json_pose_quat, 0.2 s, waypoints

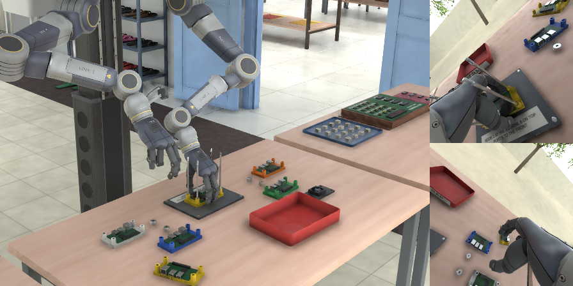R 455 -230 1001, 0 0 -100, 100 1 0, 63, tips 15 8 125, 24 85 125, 6 86 125, -10 40 66, -21 39 60. L 383 -17 827, 0 0 -100, -100 -2 0, 63, tips 15 -7 125, 24 -86 125, 6 -86 125, -10 -40 66, -21 -39 59. Base. Camera 1619 -1250 1686, -64 67 -37, 72 69 1
{"right": {"position": [0.455, -0.230, 1.001], "rotation": [0.000, -0.703, -0.711, -0.002], "gripper": 0.063, "thumb": [0.015, 0.008, 0.125], "index": [0.024, 0.085, 0.125], "middle": [0.006, 0.086, 0.125], "ring": [-0.010, 0.040, 0.066], "little": [-0.021, 0.039, 0.060]}, "left": {"position": [0.383, -0.017, 0.827], "rotation": [0.000, -0.713, 0.702, 0.001], "gripper": 0.063, "thumb": [0.015, -0.007, 0.125], "index": [0.024, -0.086, 0.125], "middle": [0.006, -0.086, 0.125], "ring": [-0.010, -0.040, 0.066], "little": [-0.021, -0.039, 0.059]}, "base": [0.000, 0.000, 0.000]}

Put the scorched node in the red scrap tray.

{"left": {"position": [0.383, -0.017, 0.822], "rotation": [0.000, -0.713, 0.702, 0.000], "thumb": [0.015, -0.008, 0.125], "little": [-0.022, -0.039, 0.059]}}
